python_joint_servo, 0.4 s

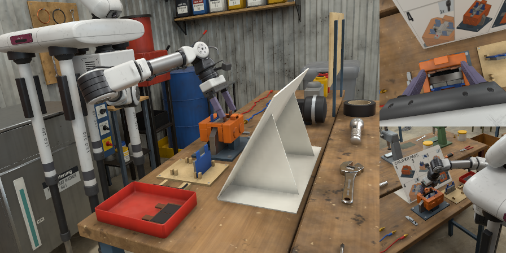R joints 66 102 -71 128 -91 86 64, 686 2 140, 42 -1 -91, 0 -100 1, 86. Torso joints 579. Base. Camera 1107 -962 400, -49 82 -28, 87 48 -11
arm.servo_j([1.153, 1.784, -1.242, 2.231, -1.596, 1.508, 1.124])
arm.gripper.move(0.086)
torso.move(0.579)
base.move(0.000, 0.000, 0.000)

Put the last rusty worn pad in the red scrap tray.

arm.servo_j([1.155, 1.772, -1.267, 2.245, -1.624, 1.494, 1.133])
arm.gripper.move(0.046)
